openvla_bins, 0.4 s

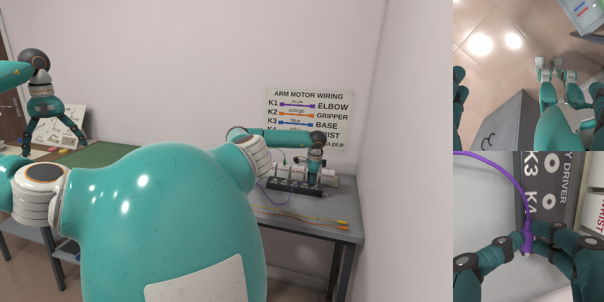R 370 134 1186, 12 75 65, 27 -65 71, 5, tips 0 -12 144, 12 10 146, -12 10 146. L -508 -18 813, 1 93 37, 91 -16 39, 126, tips 0 75 145, 12 -74 147, -12 -74 147. Base. Camera 1453, -1 -93 -36

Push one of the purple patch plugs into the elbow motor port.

126 141 135 129 128 126 0 128 128 128 128 128 128 128 128 128 128 128 128 128 128 128 255 128 128 128 128 128 128 128 128 128 128 128 128
